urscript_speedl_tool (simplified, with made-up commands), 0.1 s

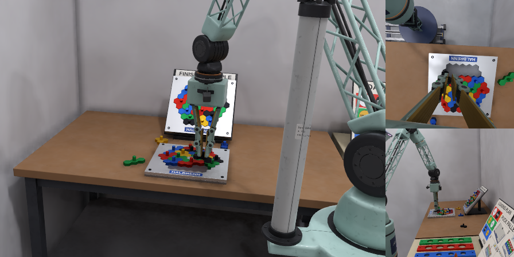R 65 527 1273, 0 100 0, -98 0 21, 11. Base. Camera 609, 2 34 94, 100 -5 0

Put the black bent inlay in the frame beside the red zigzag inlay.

speedl(in_tool([0.001, -0.009, 0.011, 0.00, 0.00, 0.00]), a=5)
rq_move(255)
set_base([0.000, 0.000, 0.00])
